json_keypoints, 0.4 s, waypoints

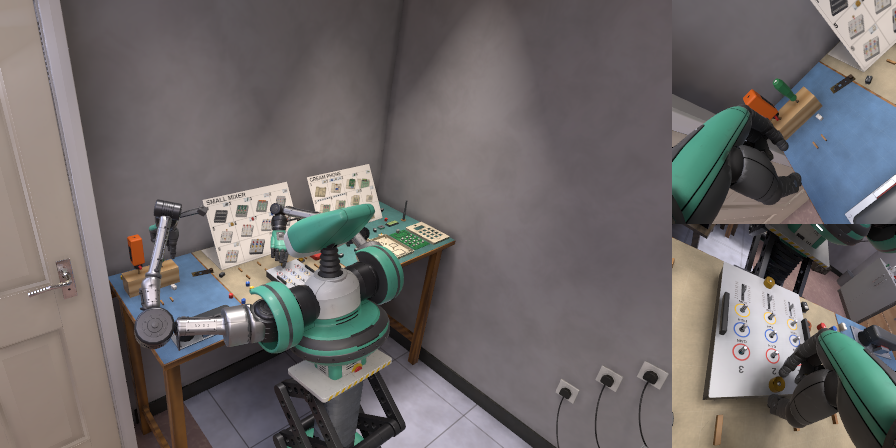R 544 -154 48, 1 2 -100, -90 44 0, 13, tips 15 27 124, 15 67 126, 6 44 74, -10 40 66, -21 39 60. L 472 329 291, 0 0 -100, -99 17 0, 18, tips 15 -24 125, 15 -70 125, 7 -43 74, -10 -40 66, -21 -39 60. Base. Camera -785 764 1065, 66 -60 -45, -63 -77 8
{"right": {"points": [543.2, -156.4, 167.6, 559.3, -161.3, 47.6, 529.5, -146.8, 47.6], "thumb": [15.0, 27.0, 124.2], "index": [14.8, 66.6, 125.6], "middle": [6.4, 43.6, 73.9], "ring": [-10.1, 40.5, 66.4], "little": [-21.1, 38.9, 59.6]}, "left": {"points": [472.6, 328.8, 410.7, 453.7, 332.2, 290.8, 490.7, 325.7, 290.6], "thumb": [15.0, -24.1, 124.6], "index": [15.3, -69.9, 125.1], "middle": [6.6, -43.4, 73.7], "ring": [-9.9, -40.4, 65.9], "little": [-21.4, -39.4, 59.6]}, "base": [0.0, 0.0, 0.000]}

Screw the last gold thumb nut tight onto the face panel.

{"right": {"points": [543.6, -156.2, 167.3, 555.2, -159.6, 47.4, 534.8, -149.6, 47.2], "thumb": [15.1, 33.7, 124.2], "index": [16.4, 56.7, 124.9], "middle": [6.3, 43.7, 74.1], "ring": [-10.2, 40.6, 66.4], "little": [-20.8, 38.8, 59.6]}, "left": {"points": [473.2, 327.7, 410.6, 454.1, 331.7, 290.8, 491.1, 325.1, 290.5], "thumb": [14.9, -24.2, 124.6], "index": [15.1, -69.7, 125.0], "middle": [6.5, -43.5, 73.9], "ring": [-9.9, -40.6, 65.7], "little": [-21.2, -39.4, 59.6]}, "base": [-0.2, 0.3, 0.001]}
